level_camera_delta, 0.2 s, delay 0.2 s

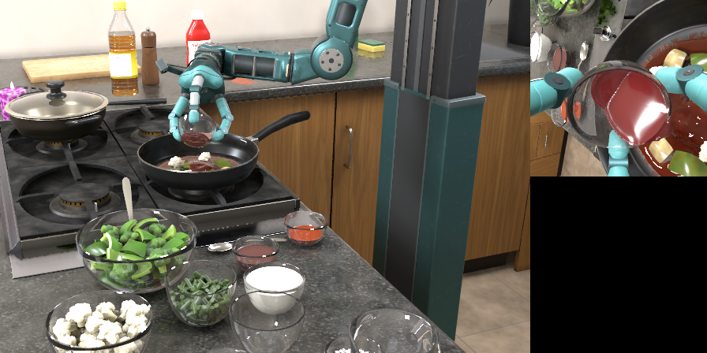R -132 445 1373, -6 63 -78, 5 78 63, 65, tips 0 -40 152, 35 20 152, -36 21 152. Base. Camera 582, 0 37 93, 100 -1 0

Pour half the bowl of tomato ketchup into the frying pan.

R500500500500500500485t500514497i482490495m517490495 B500500500
